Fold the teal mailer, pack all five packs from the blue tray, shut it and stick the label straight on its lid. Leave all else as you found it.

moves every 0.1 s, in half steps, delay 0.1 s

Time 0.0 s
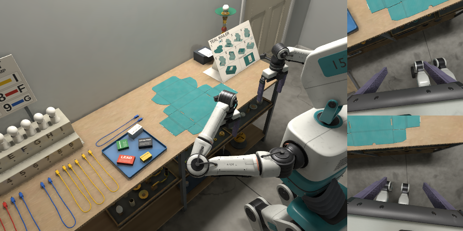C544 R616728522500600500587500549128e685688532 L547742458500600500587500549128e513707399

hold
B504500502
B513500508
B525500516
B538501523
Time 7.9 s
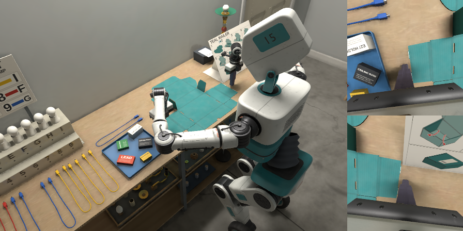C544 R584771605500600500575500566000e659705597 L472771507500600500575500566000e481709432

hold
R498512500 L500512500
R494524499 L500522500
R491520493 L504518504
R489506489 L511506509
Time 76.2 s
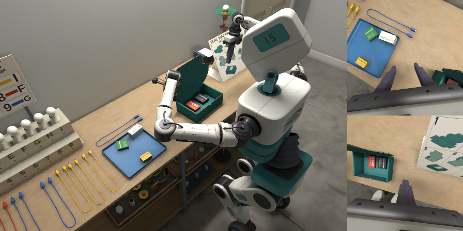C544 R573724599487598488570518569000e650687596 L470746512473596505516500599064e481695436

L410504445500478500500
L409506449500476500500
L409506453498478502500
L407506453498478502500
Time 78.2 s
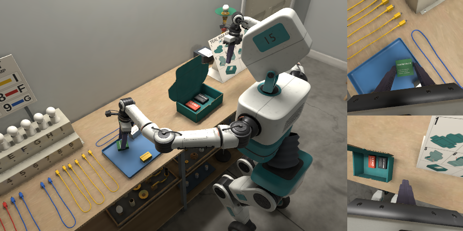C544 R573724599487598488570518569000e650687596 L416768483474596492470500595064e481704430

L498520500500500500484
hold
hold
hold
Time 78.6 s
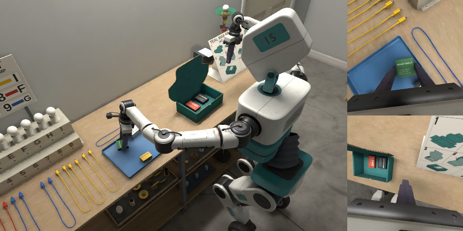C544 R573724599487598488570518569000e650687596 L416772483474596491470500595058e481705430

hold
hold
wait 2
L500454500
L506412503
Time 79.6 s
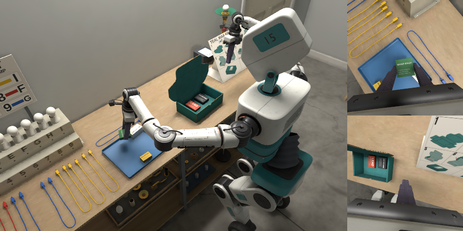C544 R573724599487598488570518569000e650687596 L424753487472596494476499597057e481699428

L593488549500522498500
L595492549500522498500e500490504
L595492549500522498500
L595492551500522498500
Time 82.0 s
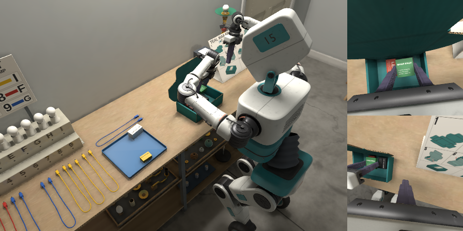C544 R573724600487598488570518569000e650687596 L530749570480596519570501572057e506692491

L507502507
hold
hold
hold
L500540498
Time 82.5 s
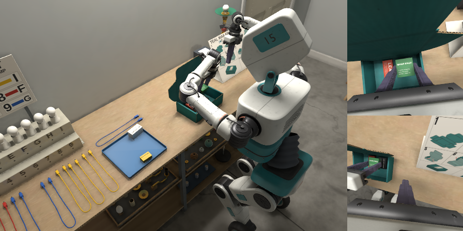C544 R573724599487598488570518569000e650687596 L531749571480596520571500571057e508692493

L500578500
L500582500
L500562500500500500510
L500534500500500500508
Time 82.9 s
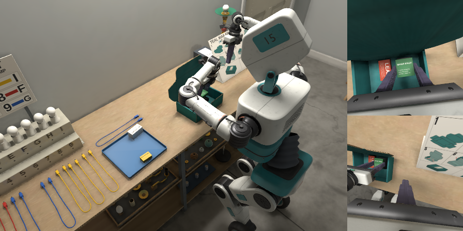C544 R573724600487598488570518569000e650687596 L531762571480596520571500571057e507698493

hold
hold
hold
hold
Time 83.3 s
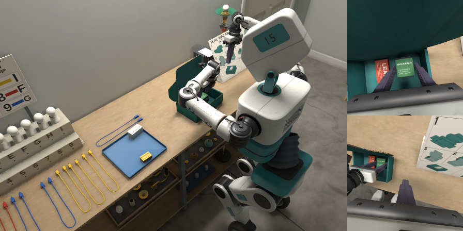C544 R573724599487598488570518569000e650687596 L531766571480596520571500571065e507701493

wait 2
L500452498
L495410492
L479408468
L458434442
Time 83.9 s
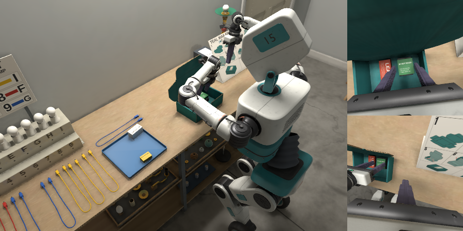C544 R573724599487598488570518569000e650687596 L531756571480596520571500571065e507695492

L444462421
L439486412498498498500
L437496408
L436500406498498500500
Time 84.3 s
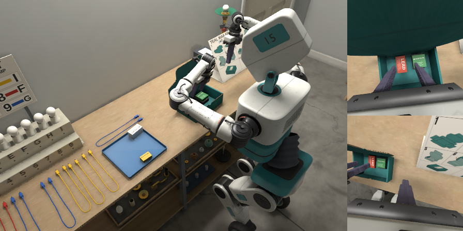C544 R573724599487598488570518569000e650687596 L520747555480596520570500571065e495691478

L436500406
L436500406498498500500
L434502406
L435502408498498500500
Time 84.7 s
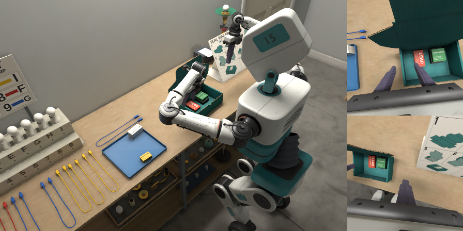C544 R573724599487598488570518569000e650687596 L506746535480596520570500572065e485693456

L435502408
L435502408498498498500
L435504408
L433504410498498500503
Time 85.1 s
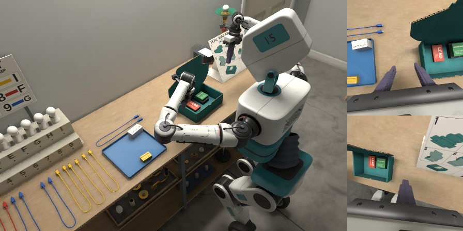C544 R573724599487598488570518569000e650687596 L492746515480596520569499572065e481696432

L433504412
L431506412498498500500
L431508412
L431506412500496500500
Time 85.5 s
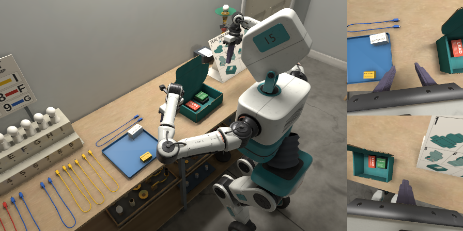C544 R573724599487598488570518569000e650687596 L477747496480596519568499573068e485700410

L431506412
L431506412498498502503
L431508412
L433514416
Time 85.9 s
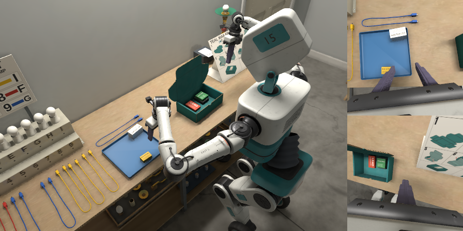C544 R573724599487598488570518569000e650687596 L462749476480596519567499574071e493703393

L447540431500498500500
L463560449
L479544474
hold
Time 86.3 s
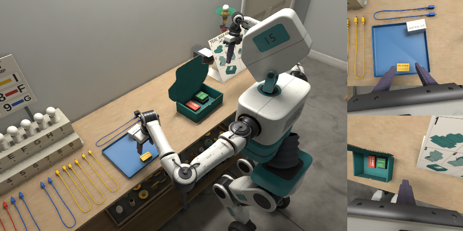C544 R573724599487598488570518569000e650687596 L451757461480596519567499574071e500704384

L500500500
hold
hold
hold
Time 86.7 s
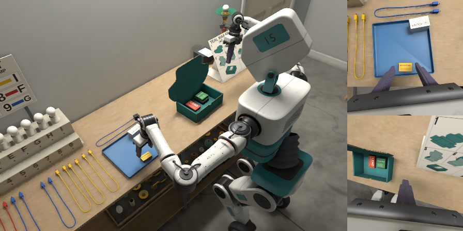C544 R573724599487598488570518569000e650687596 L450759460480596519567500575071e501704383

L500532500
L500560500
L500562498
L502546498
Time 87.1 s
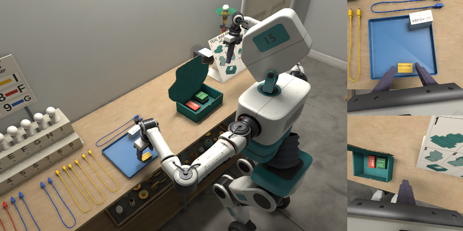C544 R573724599487598488570518569000e650687596 L450767460480596518567500575071e501705383

L502526500
L500508500
hold
L500500500500500500472
hold
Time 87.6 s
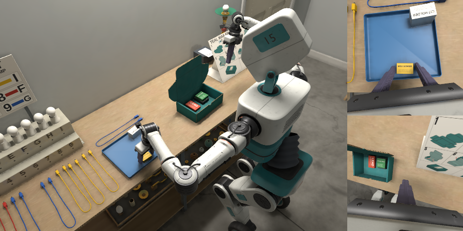C544 R573724599487598488570518569000e650687596 L450771460479596519567500575071e501705382

hold
hold
hold
hold
hold
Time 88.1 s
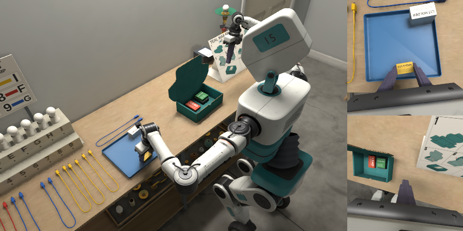C544 R573724599487598488570518569000e650687596 L450772460480596519567500575054e501705382

hold
L500454500
L505412506
L525408526
L545430548
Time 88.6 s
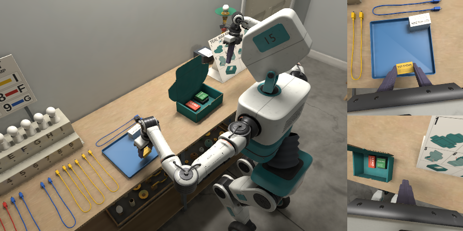C544 R573724599487598488570518569000e650687596 L451760461479596519566500575054e501705383

L559456565
Re498500500 L566476574e466488546
L570488579
L572488579
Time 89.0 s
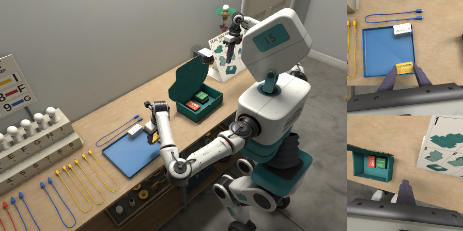C544 R573724599487598488570518569000e650687596 L464751476479596518566500575054e495703390

L574492577
L572492579
L572492579500502498500
L572492579e471482591
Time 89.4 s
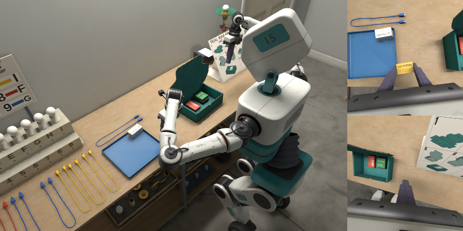C544 R573724599487598488570518569000e650687596 L480749493479596518566500575054e487701405

L572492579e477480595
L572494579e484482598
L572496579e492480601
L570496579502502500500
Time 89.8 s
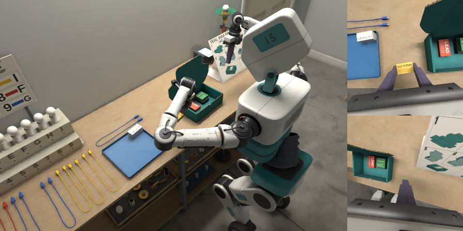C544 R573724600487598488570518569000e650687596 L496748510480596518567500574054e482697427

L572500577
L572500577
L572502579
L572502579
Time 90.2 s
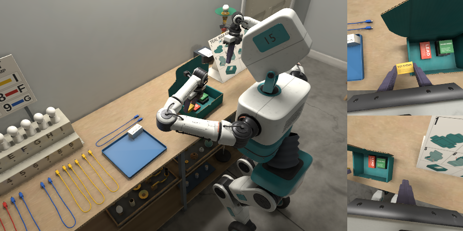C544 R573724599487598488570518569000e650687596 L511748527480596518567500574054e483693450

L572502579
L572500579
L572500579
L570502577502502500500
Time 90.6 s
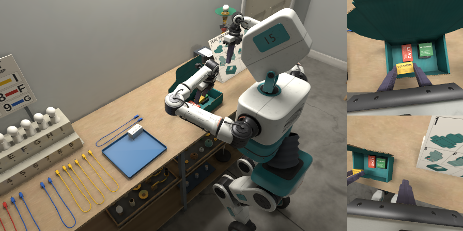C544 R573724599487598488570517569000e650687596 L527748544480596518567501574054e492692472

L565504572
L557506565
L536504543
L518502520
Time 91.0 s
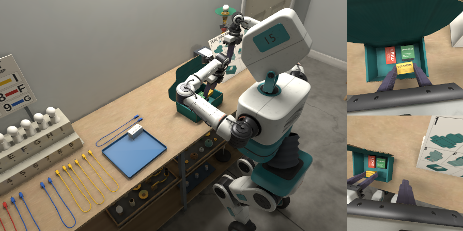C544 R573724600487598488570518569000e650687596 L540749559480596518568501574054e504691489

hold
L500500502
hold
hold
L500528500500508500500
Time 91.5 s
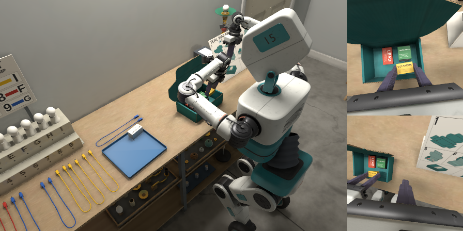C544 R573724599487598488570518569000e650687596 L542749561480596519568500573054e506691491

L500558500500514500500
L500578500500510500500
L500580500
L500570500
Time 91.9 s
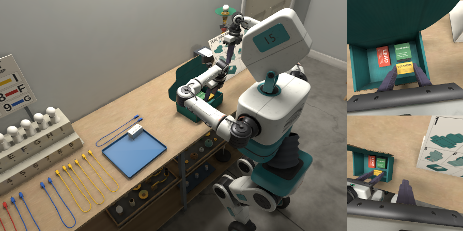C544 R573724599487598488570518569000e650687596 L542762561481596520573500569054e505697491

L500554500500500500510
L500530500500500500508
L500508500
hold
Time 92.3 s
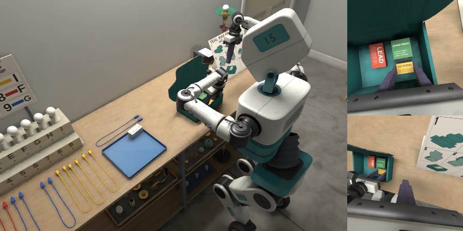C544 R573724600487598488570518569000e650687596 L542772561481596520573500569063e505702491

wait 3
L500500500
hold
hold
L500456500
L498412498
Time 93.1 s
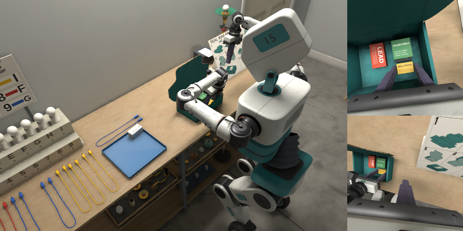C544 R573724599487598488570518569000e650687596 L542772561481596520573500569062e505702491

L487396493
L468408485
L443434471498498498500
L422462460
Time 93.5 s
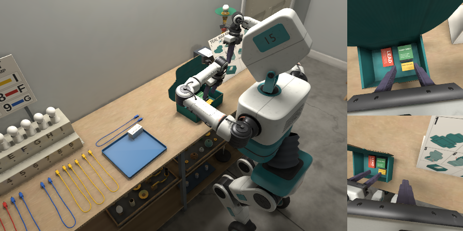C544 R573724599487598488570518569000e650687596 L538752559481596520573500569062e503692488

L411484453496498496500
L407494453
L407500453498496498500
L407500451498496498500
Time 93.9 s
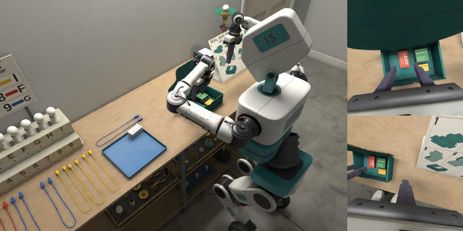C544 R573724599487598488570518569000e650687596 L520747550483597518572499570062e492691474

L407498451496498498500
L407498453496498498500
L407500453496496498500
L405500451498496498505
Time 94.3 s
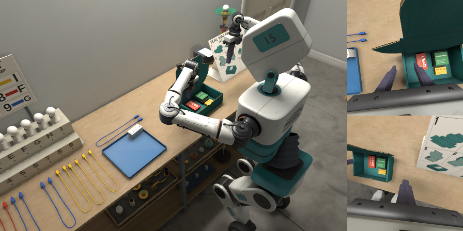C544 R573724599487598488570518569000e650687596 L500746539484597516570499571062e485694458

L407500451498498498500
L407500453498498498510
L407502453496496498500
L407502451496496498505
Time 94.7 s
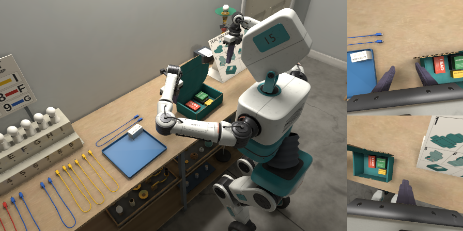C544 R573724599487598488570518569000e650687596 L479746528486598514569499572072e482696445

L407502451
L407502453498498498505
L407504453498496498500
L407504453496496498506
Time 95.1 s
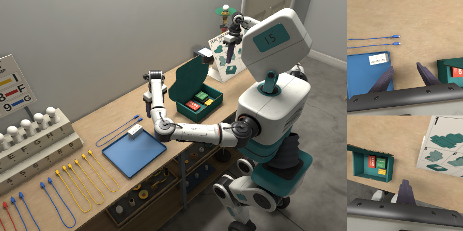C544 R573724599487598488570518569000e650687596 L459747518488599512568499574082e481697438

L407506451
L409512455498498500500
L426536463498498500500
L449556475498498500500
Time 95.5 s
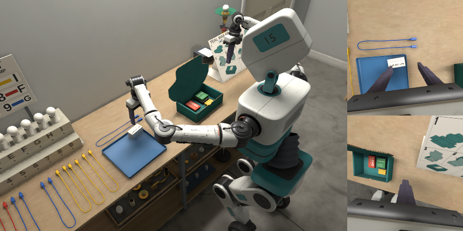C544 R573724599487598488570518569000e650687596 L439748507490599510566499575088e481698436

L475544486
L492514497500498502503
hold
hold
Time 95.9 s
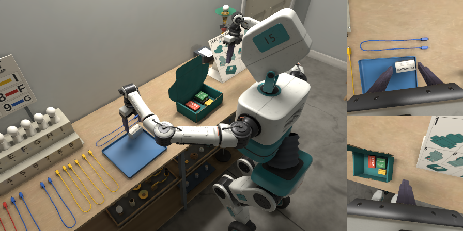C544 R573724599487598488570518569000e650687596 L432756504490599509565500576088e481701437

hold
L500500500
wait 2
L500528500
L500552500
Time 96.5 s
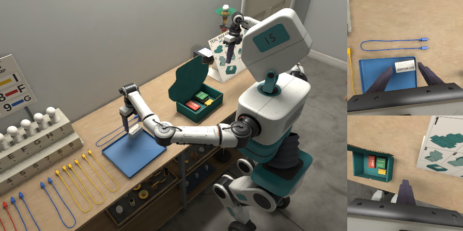C544 R573724599487598488570518569000e650687596 L432756504490599509565500576091e481701436

L500556498e499514494
L500542500500498500500
L500522500
hold
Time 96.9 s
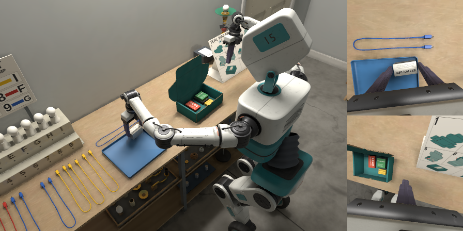C544 R573724599487598488570518569000e650687596 L432767504490599509565500576091e481704436

hold
L500500500500500500476
hold
hold
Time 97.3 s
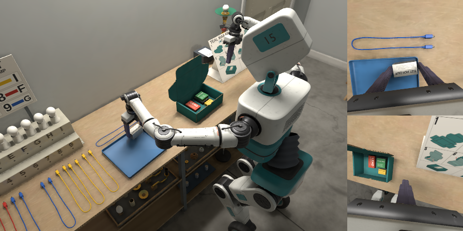C544 R573724599487598488570518569000e650687596 L432768504490599509564500577089e481705435

hold
hold
hold
L502454500
L508410503
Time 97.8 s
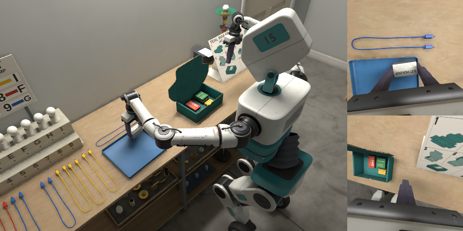C544 R573724599487598488570518569000e650687596 L432767504490599509564500577075e481705435

L534404515
L561428526500502500500
L584454532
L596474537500502498500
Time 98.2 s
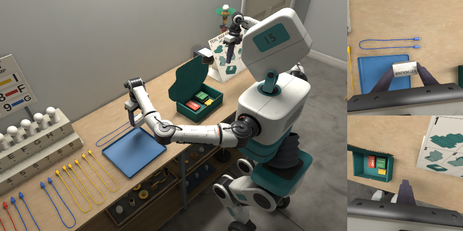C544 R573724600487598488570518569000e650687596 L441749508489599509565500576075e481698436

L600486540500504498500
L600488540500504498500
L600488540
L600490540500502498500
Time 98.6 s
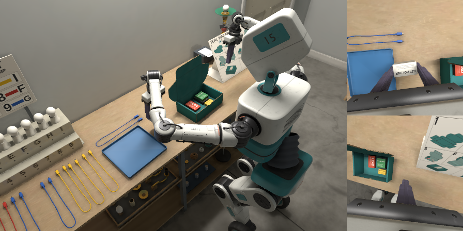C544 R573724599487598488570518569000e650687596 L463745516489599509566500575075e481696437

L600492540500504498500e505484534
L603494542e506486542
L603498542500504498500e507492550
L601500542e509494551
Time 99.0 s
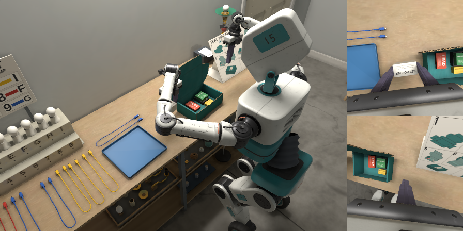C544 R573724599487598488570518569000e649687596 L485744525489599509568500573075e482694445

L600502540500502500500e513492555
L600502540500504500500e518490561
L600502540
L600502540
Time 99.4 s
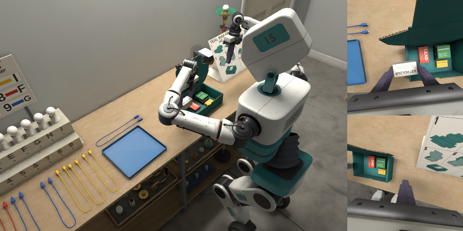C544 R573724599487598488570518569000e650687596 L507744534489599509570501572075e485692458

L594504537502502498500
L582506532502504498500
L552506521
L525504512
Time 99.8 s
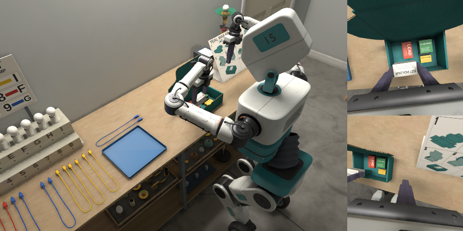C544 R573724599487598488570518569000e650687596 L526745541490599510571500570075e491690471

L508502503
hold
hold
hold
L500536500
